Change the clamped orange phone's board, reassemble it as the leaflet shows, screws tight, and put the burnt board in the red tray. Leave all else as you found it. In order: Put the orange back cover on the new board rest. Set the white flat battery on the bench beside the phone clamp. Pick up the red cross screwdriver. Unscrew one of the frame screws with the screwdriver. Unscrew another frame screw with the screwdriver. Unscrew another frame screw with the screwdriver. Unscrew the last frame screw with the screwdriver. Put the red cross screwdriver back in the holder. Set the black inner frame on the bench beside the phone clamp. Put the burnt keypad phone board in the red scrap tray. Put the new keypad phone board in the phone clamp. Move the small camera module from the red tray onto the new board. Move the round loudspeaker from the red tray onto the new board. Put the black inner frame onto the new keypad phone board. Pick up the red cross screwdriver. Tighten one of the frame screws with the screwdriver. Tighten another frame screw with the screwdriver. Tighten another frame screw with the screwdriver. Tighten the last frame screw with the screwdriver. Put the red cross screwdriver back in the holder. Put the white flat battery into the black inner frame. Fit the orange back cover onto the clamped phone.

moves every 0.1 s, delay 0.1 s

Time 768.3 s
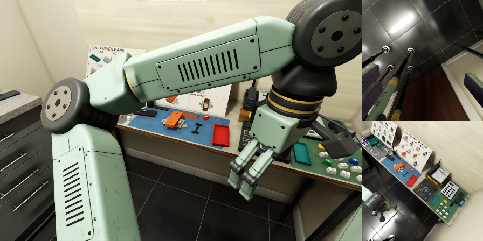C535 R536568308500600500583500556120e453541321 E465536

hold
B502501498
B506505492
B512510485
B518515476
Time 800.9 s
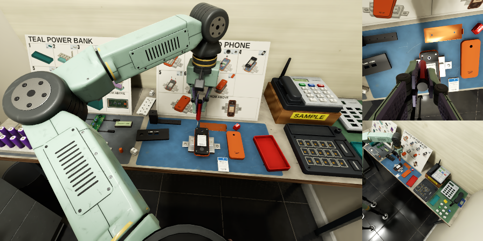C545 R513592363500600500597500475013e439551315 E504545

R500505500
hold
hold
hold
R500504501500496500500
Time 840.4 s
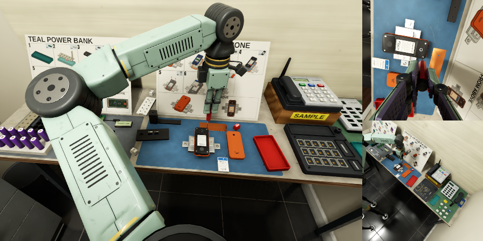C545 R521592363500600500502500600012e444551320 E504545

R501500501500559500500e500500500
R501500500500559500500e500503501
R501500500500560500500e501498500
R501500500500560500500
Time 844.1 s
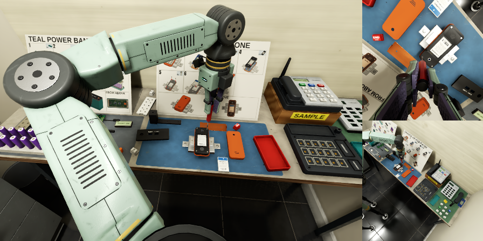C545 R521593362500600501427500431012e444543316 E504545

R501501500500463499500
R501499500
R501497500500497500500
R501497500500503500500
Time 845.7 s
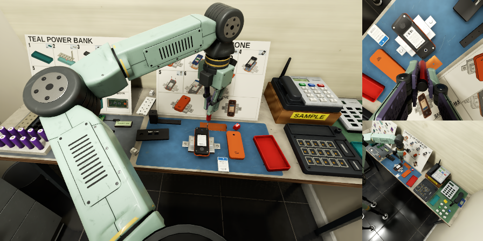C545 R521592363500600500442500581012e444551319 E504545

R500499501500560500500e500502501
R500500501500559500500e501498500
R500501501500559500500
R501500501500560500500e501498500
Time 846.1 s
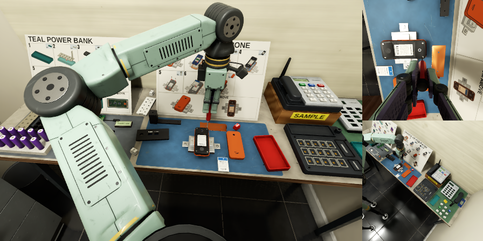C545 R521592363500600500523500597012e444551319 E504545

R501500501500560500500e501499500
R501499500500559500500e501501501
R501500500500559500500e501500501
R501500500500559500500
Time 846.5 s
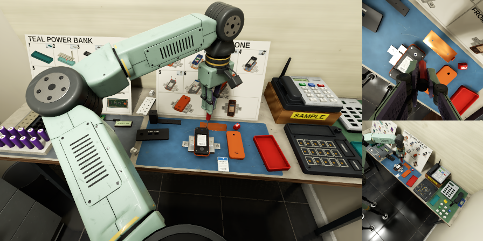C545 R521592363500600500593500536012e445551320 E504545

R501500500500559500500e500497499
R501501500500555500500
R500501500500537500500e500500500
R501502500
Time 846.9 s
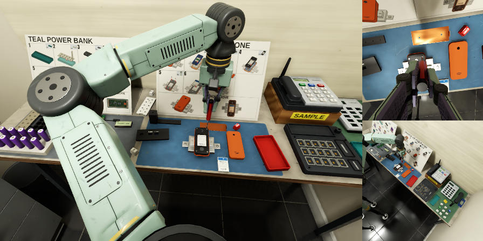C545 R521592363500600500595500468012e445551320 E504545

R500504499
R500505499
R500503500500500500500
hold
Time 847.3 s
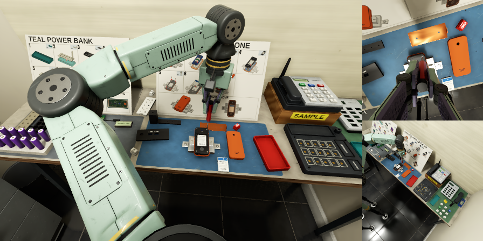C545 R522593363500600500593500463012e444552320 E504545

R500503500500500500500
R500503500
R500503501500496500500
R500503501500476500500
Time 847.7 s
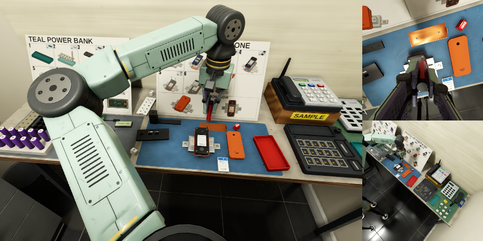C545 R522593363500600500594500465012e445552320 E504545

R499503501500454500500
R499503501500442500500
R499503500500440500500
R499503500500440500500
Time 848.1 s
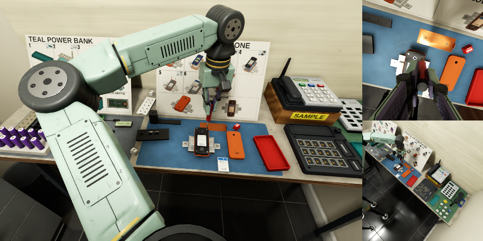C545 R521593363500600500593500536012e445546318 E504545

R498503500500439500500e499492495
R499503500499440500500
R499503499499440500500e499502500
R499503499499440500500e498501499
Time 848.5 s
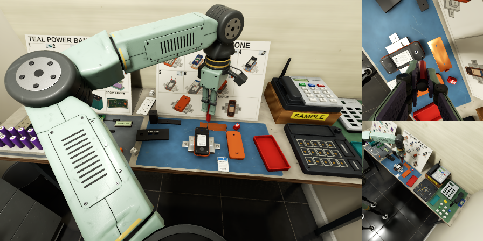C545 R521593363500600500543500590012e445542316 E504545

R499503499499440500500e498505501
R499503499499439500500e499500499
R500503498499439500500e499504501
R500503498499441500500e499501500
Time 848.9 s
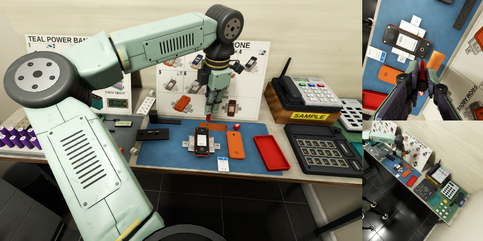C545 R521593363500600500461500592012e444542316 E504545

R500503499499440500500e499504502
R500503499499440499500e500499500
R500503499499439499500e499504501
R501503499499440500500e500500500
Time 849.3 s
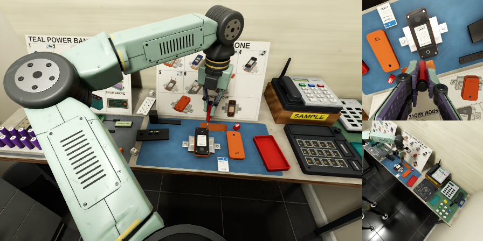C545 R521593363500600501405500530012e444543316 E504545

R501503499499440500500e500504502
R501503499499439499500e501499500
R501503499499440499500e499504501
R501503500499440499500e500500500
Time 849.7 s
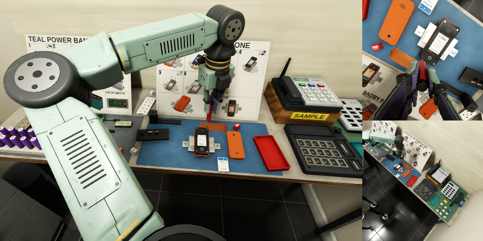C545 R521593363500600501415500447012e444542316 E504545

R502503500499445500500e500505503
R501501500499463500500e500508504
R501499500
R500497500500496499500
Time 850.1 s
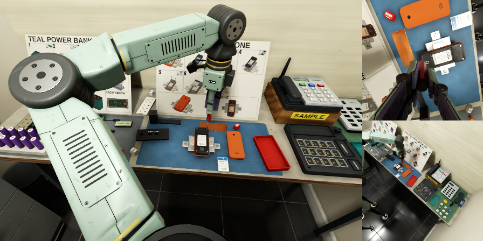C545 R522593362499600500463500407012e445544317 E504545

R500497499500503499500
R500498499500523499500
R500500500500545500500e499511505
R499500500500557501500
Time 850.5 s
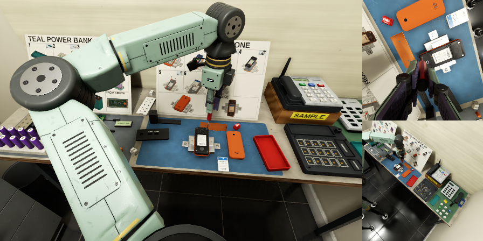C545 R522592362501600500443501418012e444545317 E504545

R499500500500559501500
R499500500500559500500
R499500500500559500500e499502500
R499500501500559500500
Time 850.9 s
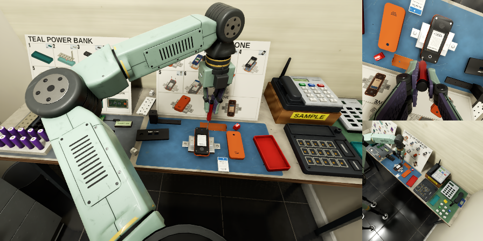C545 R521592362501600500401501487012e444552320 E504545

R499500500500560500500e500495498
R499501501500559500500
R499500501500559500500e500497499
R500500501500559500500e501498500
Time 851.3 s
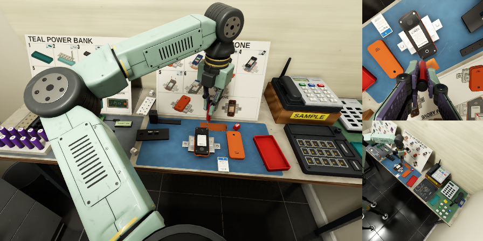C545 R521592363500600500426500567012e444551320 E504545

R500499501500559500500e500500500
R500500501500560500500e500500500
R500500501500559500500
R501500501500560500500e500497499
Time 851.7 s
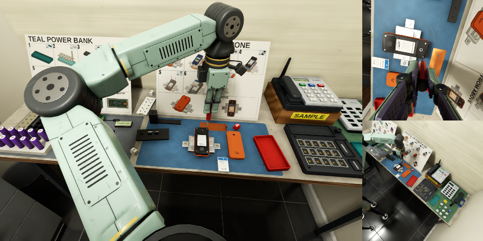C545 R521592363500600500502500600012e444551319 E504545

R501500501500560500500
R501500500500558500500e501496499
R501500500500559500500e500500500
R501500500500560500500e501503502
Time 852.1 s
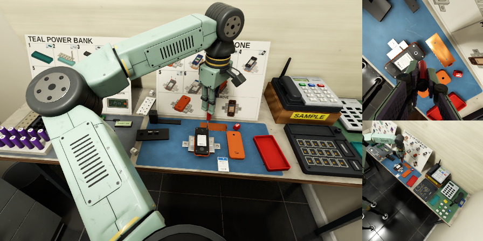C545 R521592363500600500577500564012e444551320 E504545

R501500500500559500500e500500500
R501500500500559500500
R501500500500556500500e500495498
R501501500500535500500e500490496
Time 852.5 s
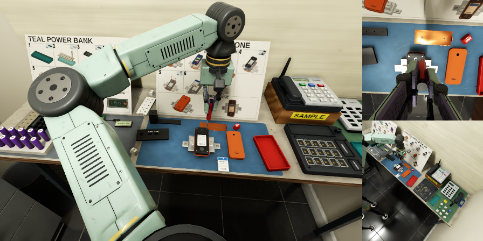C545 R522592363500600500597500475012e445551320 E504545

R500502500
R500504499500503500500
R499505500
hold
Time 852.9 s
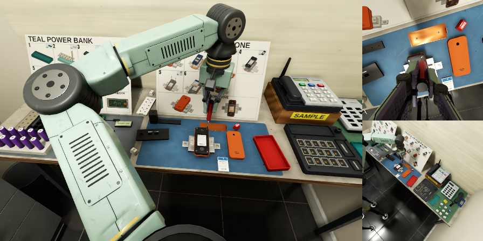C545 R522593363500600500593500463012e445549320 E504545

hold
R499504501500476500500
R499504501500452500500
R499504500500441500500
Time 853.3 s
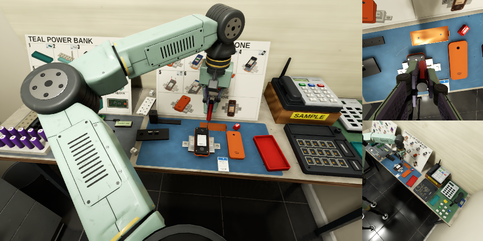C545 R522593363500600500599500483012e444549319 E504545

R499504500499439500500
R499504500499439500500e500493497
R499504500499440500500e500496498
R499504499499440500500e499503501
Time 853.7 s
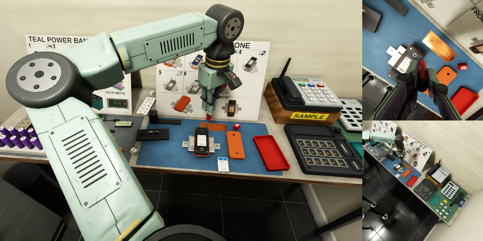C545 R521593363500600500577500564012e445543316 E504545

R499504499499440500500e499500499
R499504499499440500500e499504501
R499504499499439500500e499500499
R499504499499440500500e500504502
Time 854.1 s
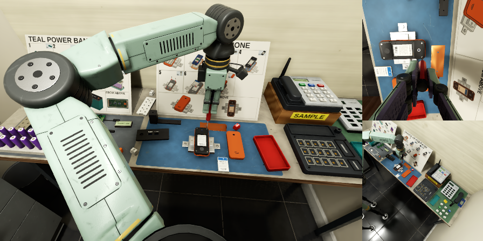C545 R521593363500600501502499600012e444542316 E504545

R500504499499440500500e499501500
R500504498499439500500e500504502
R500504498499440499500e499500499
R501504499499441499500e499504501
